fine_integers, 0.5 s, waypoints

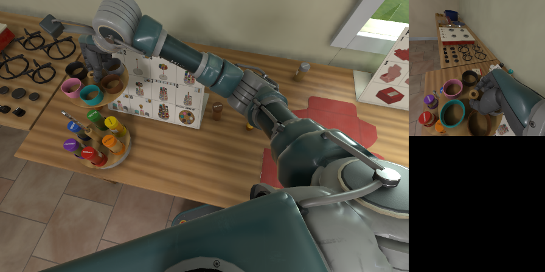R 551 160 330, -14 41 -90, 95 32 0, 10, tips 15 29 124, 16 63 125, 6 45 63, -10 43 56, -22 42 51. Base. Head -17 66. Camera 112 -19 732, 39 -12 -91, -30 -95 0
55112,16009,32989,-15989,-22412,-3720,963,1519,2922,12425,1611,6298,12529,631,4472,6289,-997,4325,5577,-2176,4161,5080,0,0,0,-3018,11490

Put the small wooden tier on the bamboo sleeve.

56292,17108,32989,-15991,-22379,-3826,0,1755,4605,11926,1827,4768,12019,627,4476,6285,-1037,4284,5597,-2098,4081,5172,54,17,-4,-2991,11491
